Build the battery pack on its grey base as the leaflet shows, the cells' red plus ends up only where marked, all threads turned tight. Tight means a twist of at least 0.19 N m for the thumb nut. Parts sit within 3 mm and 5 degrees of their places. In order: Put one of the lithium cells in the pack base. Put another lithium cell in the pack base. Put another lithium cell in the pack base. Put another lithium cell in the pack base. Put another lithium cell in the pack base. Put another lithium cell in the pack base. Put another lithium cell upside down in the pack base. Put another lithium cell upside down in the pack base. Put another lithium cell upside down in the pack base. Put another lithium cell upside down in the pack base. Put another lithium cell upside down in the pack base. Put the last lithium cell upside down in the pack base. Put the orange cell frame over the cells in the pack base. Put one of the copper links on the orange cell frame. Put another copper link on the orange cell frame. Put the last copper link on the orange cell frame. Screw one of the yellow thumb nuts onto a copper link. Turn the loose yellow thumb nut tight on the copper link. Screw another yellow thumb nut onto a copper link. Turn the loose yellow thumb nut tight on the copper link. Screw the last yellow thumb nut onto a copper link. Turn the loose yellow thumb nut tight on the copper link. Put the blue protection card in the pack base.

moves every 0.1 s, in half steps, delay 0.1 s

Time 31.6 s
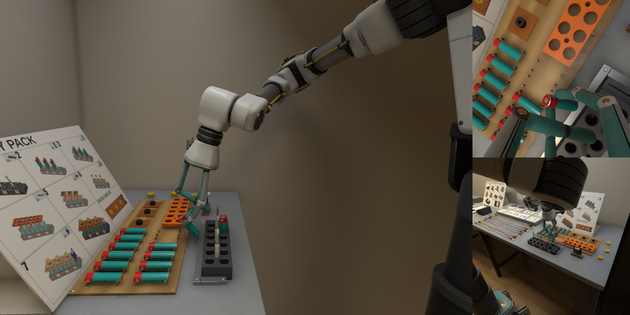C512 R469572399472596498596528508043t500553654i513506702m486507702e546475467

R512496499
R521494501501500496500
R523490501502500483500
R519486501504500466500
R512482499505500453500
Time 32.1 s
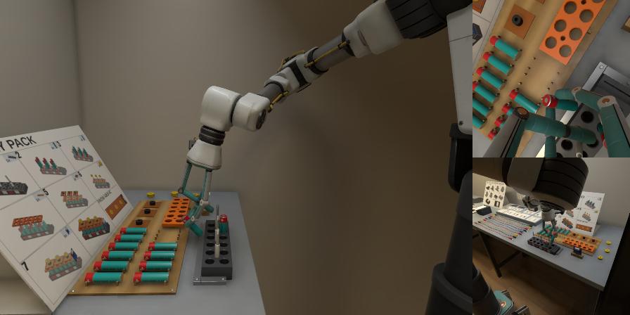C512 R471572400473596498596527508043t500553654i513506702m486507702e546474467

R510482498505500447500
R512484497505500445500
R512486497505500445500
R514490497504500443500
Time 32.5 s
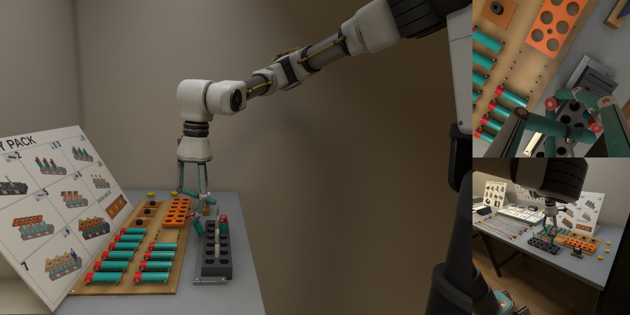C512 R475570400500600500600500508042t500553654i513506702m486507702e537473462

R514490497505500447500
R512474497503500462500e452492465
R509458496501494481500
R524458498497470503500
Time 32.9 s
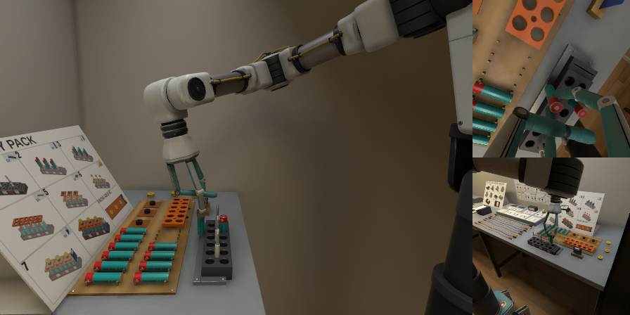C512 R478569400528596502596472508042t500553654i513506702m486506702e527475454

R543470498492444518500
R549486498492436525500
R544492495494442524500
R530496495498460515500
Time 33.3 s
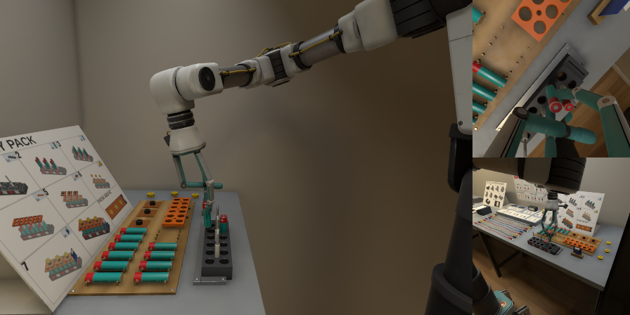C512 R482564400523597505593477529042t500553654i513506702m486507702e530471458

R517498496498478509500
hold
hold
hold
